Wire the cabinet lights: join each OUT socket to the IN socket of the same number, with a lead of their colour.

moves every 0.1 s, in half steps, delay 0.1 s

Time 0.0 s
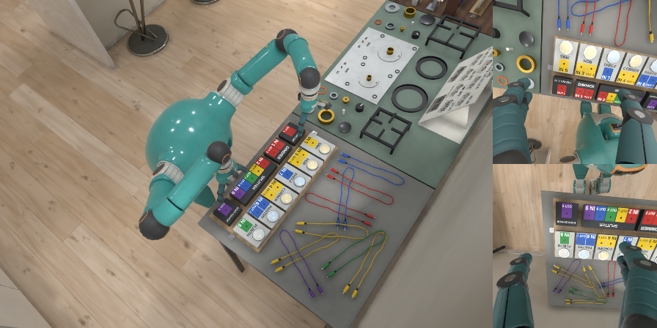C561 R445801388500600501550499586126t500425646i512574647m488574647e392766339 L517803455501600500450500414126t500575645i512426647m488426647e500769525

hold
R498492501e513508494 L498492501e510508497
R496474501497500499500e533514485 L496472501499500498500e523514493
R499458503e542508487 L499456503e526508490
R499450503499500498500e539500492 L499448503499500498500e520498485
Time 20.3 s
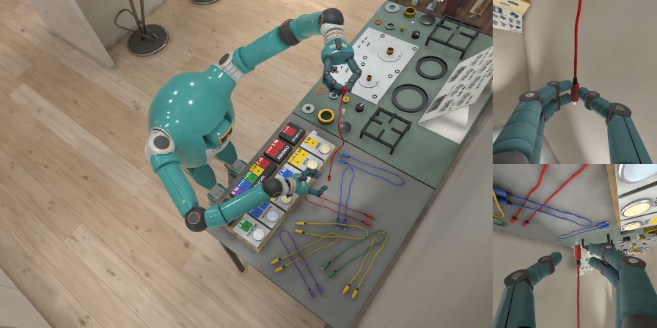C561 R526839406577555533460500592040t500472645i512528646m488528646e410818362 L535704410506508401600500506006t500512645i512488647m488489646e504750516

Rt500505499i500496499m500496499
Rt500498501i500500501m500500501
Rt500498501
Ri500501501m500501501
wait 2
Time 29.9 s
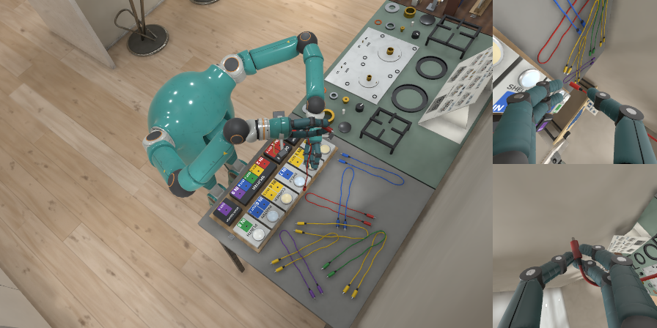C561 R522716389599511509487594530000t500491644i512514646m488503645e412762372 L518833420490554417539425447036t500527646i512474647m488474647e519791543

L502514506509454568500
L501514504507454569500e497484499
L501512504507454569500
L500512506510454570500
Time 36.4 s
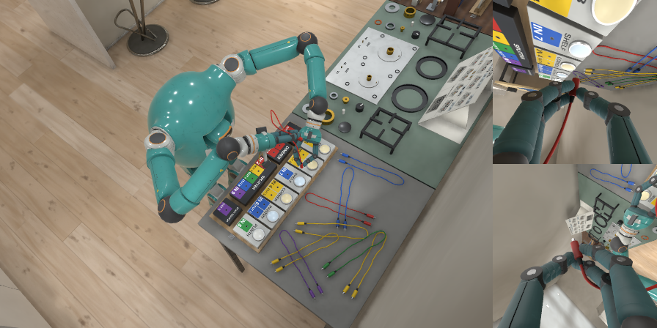C561 R502761411584537540446567551000t500493643i512514647m488502644e399781358 L509837428468561428594509466003t500510645i512491646m488489647e519792543

R466604565519486534500 L492492574504518501500
R471606566519486534500t500510495i500487495m500495497 L495494575504520501500
R473600567519488532500t500512495i500485495m500493497e515532500 L496492573504520501500
R476598571517490532500t500508497i500489496m500496499e522528503 L495492575505520503500
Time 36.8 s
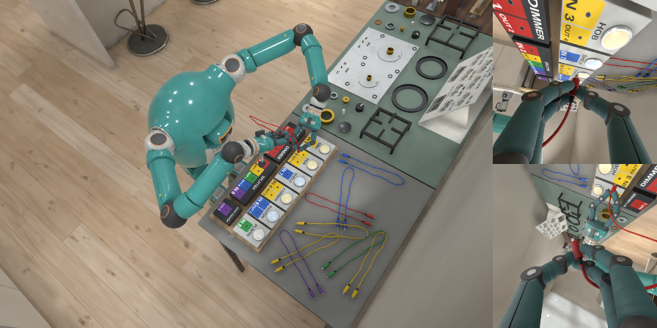C561 R494784426569549554427544553000t500493643i512515647m488502644e398789356 L507836445458564435588510453003t500510645i512491646m488489647e516791555

R479594572515490533500t500509496i500488495m500496498e532532509 L493492576503520503500
R482594575515490533500t500508496i500488496m500496498e538534513 L493490578503520501500
R484594576513490534500e543534516 L493490578503520501500
R485600578512490536500e549538522 L493496576503520503500
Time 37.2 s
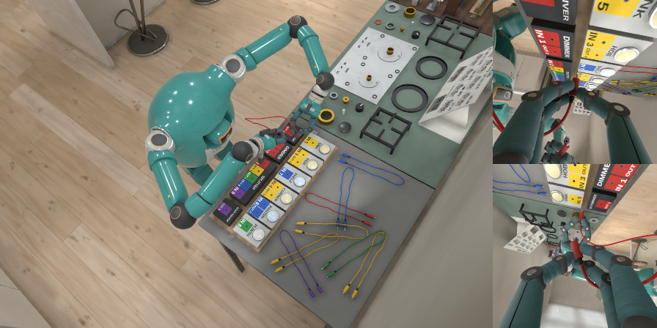C561 R489805443551557565416518551000t500493644i512515647m488502644e404796357 L505834462448565444580512441003t500510645i512491646m488489647e511788565

R484600576512492536500e550542526 L494500573503522503500
R488592567509494535500t500509496i500487495m500495498e545542528 L497506562503522501500
R491592551508494531500i500488495m500496498e540546527 L495522550503518503500
R496574535504496518500 L494532535503510501500
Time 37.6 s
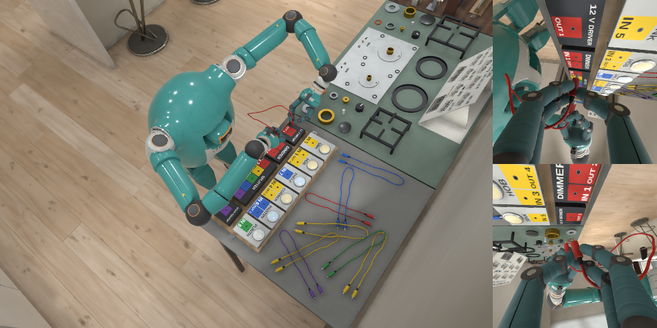C561 R485827459530563572411491546000t500493644i512515647m488502645e415805363 L503835478439565454569515429003t500510645i512491646m488489647e506786571

R498564521 L493544525
R501558516 L493548513500502500500
R502560512 L495552504
R504558507 L497550497
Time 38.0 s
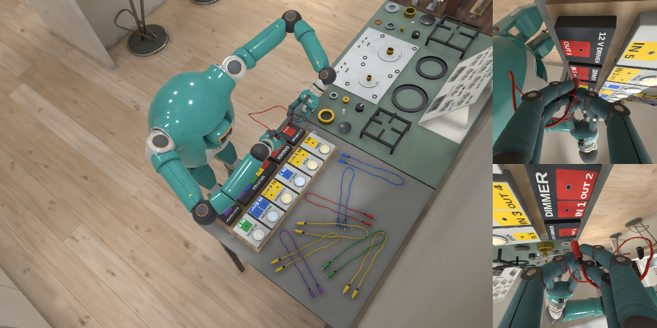C561 R485842464526564572412486544000t500493644i512515647m488502645e418813366 L502844482437564456567515427003t500510645i512491646m488489647e505787573

R504550505 L499542496
R501530504e499512503 L499526498m500516493
Re500498500
hold
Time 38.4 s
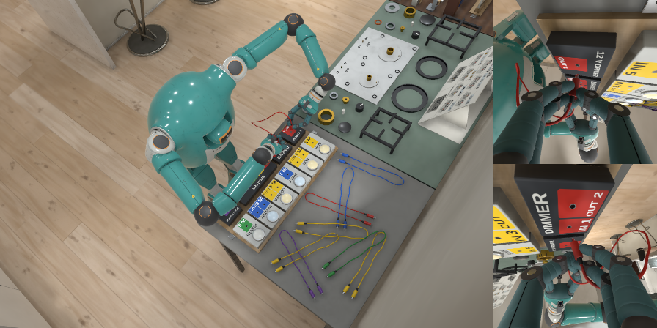C561 R486850465526564573412486545000t500493644i512515647m488502645e418819367 L502852482437564456567516427003t500510645i512491646m488489647e507791572

hold
hold
hold
hold
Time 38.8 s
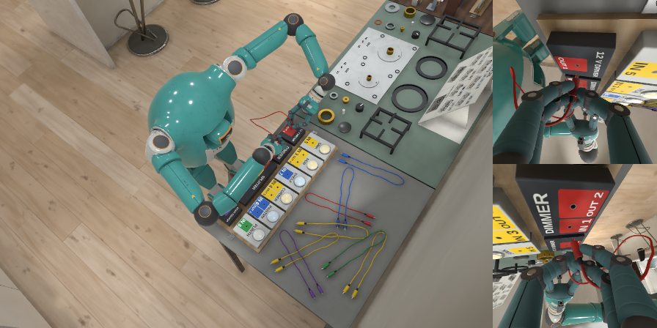C561 R486850465527564572412486545000t500493644i512515647m488502645e418818367 L502852482437564456567516427003t500510645i512491646m488489647e507791572

hold
hold
hold
hold
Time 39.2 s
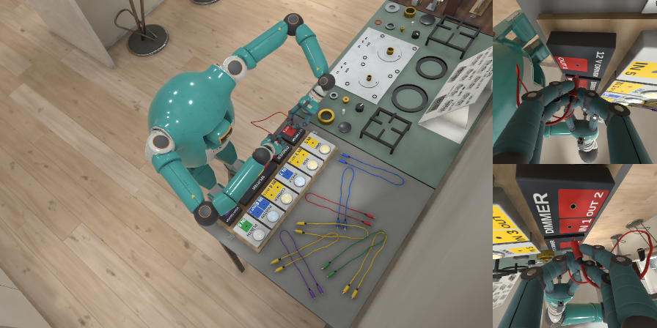C561 R486850465527564572412486545000t500493644i512515647m488502645e418818367 L502852482437564456567516427003t500510645i512491646m488489647e507791572

R504506499491496511500 L498512501502500499500
R508512498481494525500 L496524501504498499500
R510512497478494530500 L494522502
R508514498477494528500 L494514500503500501500
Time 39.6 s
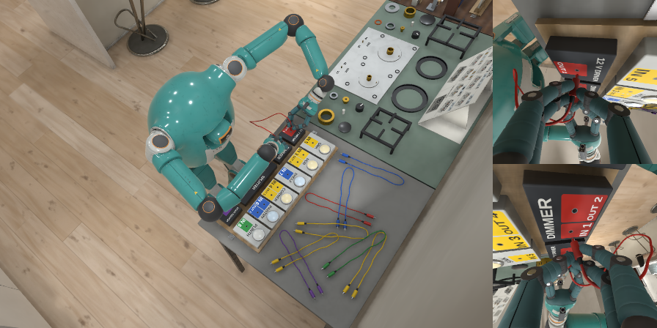C561 R486852464516573567412480544000t500493644i512515647m488502645e423815370 L501855482438565457567516428003t500510645i512491646m488489647e507791571

R504512501486496515500 L495510497
R504510505495498506500 L499508498
R501510504 L500508500
R501508502 L500510500
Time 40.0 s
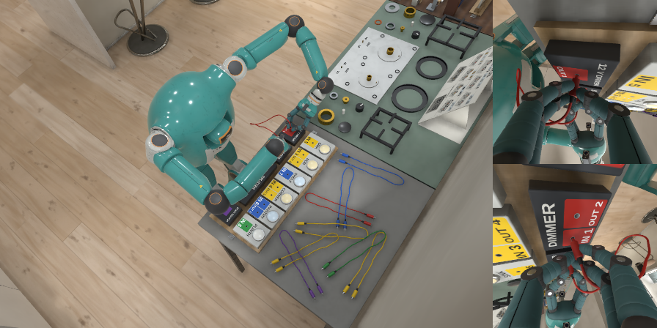C561 R487855465507579561413474543000t500493644i512515647m488502645e430812376 L500857482437565457567517428003t500510645i512491646m488489647e508792571

R502508499
R502508499 Lt500484492i500511495m500514494
Rm500495498
Rt500511495i500486495m500494497
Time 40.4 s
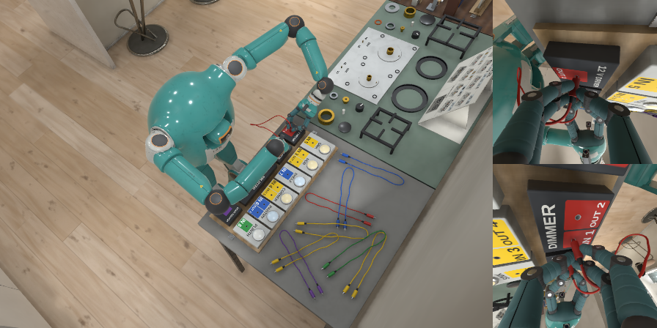C561 R487856465507579561413474543000t500493644i512515647m488502644e429813376 L501857482437565457567517428003t500510645i512491646m488489647e508793571

Rt500512494i500484494m500493497
Rt500513493m500492496
hold
hold
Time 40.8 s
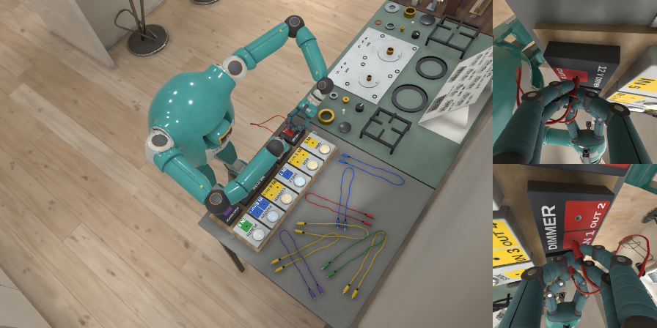C561 R487856465507579561413474543000t500493643i512515647m488501644e429813376 L500857482437565457567517428003t500510645i512491646m488489647e508793571

hold
hold
R500510500 L499510498
R501516502 L497516499
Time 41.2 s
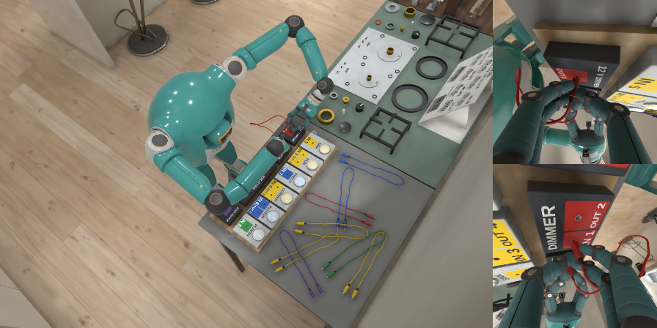C561 R487856465507579561413474543000t500494643i512515647m488501644e429813376 L500857482437565457567517428003t500510645i512491646m488489647e508793571

R501520502 L497522499
R501522502 L500524500
R501518502
hold
